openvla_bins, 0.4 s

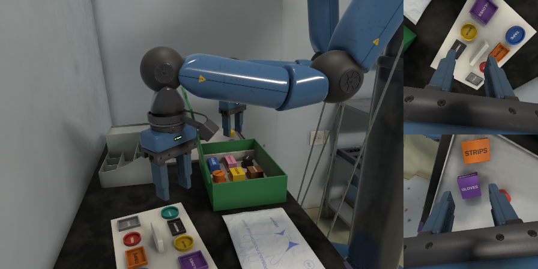R 114 -14 1047, 4 94 34, -73 27 -63, 53. L -54 101 554, 5 93 36, -71 28 -65, 44. Base. Camera 432, -5 -93 -35

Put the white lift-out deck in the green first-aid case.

128 129 130 128 126 127 144 98 165 148 130 182 148 120 128 128 128
